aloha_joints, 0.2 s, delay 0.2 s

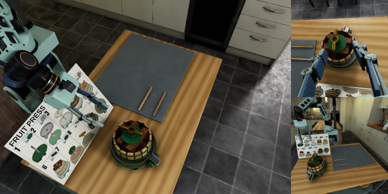R joints 40 25 11 93 39 40 107, 635 -214 1194, 62 18 -76, 28 -96 0, 60. Torso joints 449. Base. Camera 948 -500 1867, -25 51 -82, 90 43 0
[0.699, 0.431, 0.193, 1.623, 0.678, 0.706, 1.874, 0.43, 0.449, 0.000, 0.000, 0.000]

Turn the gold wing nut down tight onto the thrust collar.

done
